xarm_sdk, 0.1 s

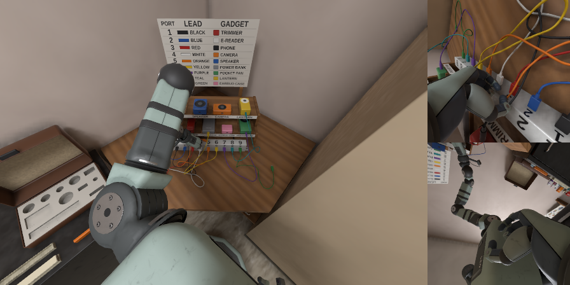R 151 -52 982, 33 26 91, -35 93 -14, 14, tips 15 21 91, 14 58 92, 6 36 62, -9 34 55. L 416 447 865, 25 48 -84, -46 82 33, 5, tips 15 -27 91, 15 -52 92, 5 -37 62, -8 -34 56. Base. Head 39 52. Camera 111 49 1510, 48 39 -79, 64 -77 0
right.set_servo_cartesian([151.0, -51.9, 982.0, -8.6, 23.3, 17.2])
right.set_gripper_position(144)
right.move_thumb(14.9, 20.9, 91.0)
right.move_index(14.3, 57.9, 91.7)
right.move_middle(5.6, 36.4, 62.2)
right.move_ring(-8.7, 34.0, 54.9)
left.set_servo_cartesian([415.8, 447.4, 865.5, 158.4, 25.6, -160.3])
left.set_gripper_position(55)
left.move_thumb(14.7, -26.5, 90.6)
left.move_index(15.3, -51.7, 91.7)
left.move_middle(4.9, -37.0, 62.2)
left.move_ring(-8.4, -33.7, 55.9)
base.move(0.0, 0.0, 0.0)
head.move(39.4, 51.6)

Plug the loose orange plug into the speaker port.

right.set_servo_cartesian([151.0, -52.1, 982.0, -8.6, 23.3, 17.2])
right.set_gripper_position(148)
right.move_thumb(15.4, 20.2, 91.0)
right.move_index(14.1, 57.3, 91.7)
right.move_middle(5.6, 36.9, 61.8)
right.move_ring(-8.7, 34.0, 54.4)
left.set_servo_cartesian([409.2, 455.7, 862.6, 158.4, 25.6, -160.3])
left.set_gripper_position(52)
left.move_thumb(14.8, -26.4, 90.6)
left.move_index(15.2, -51.7, 91.7)
left.move_middle(4.7, -36.3, 62.1)
left.move_ring(-8.4, -33.7, 56.0)
base.move(-0.2, 0.2, 0.0)
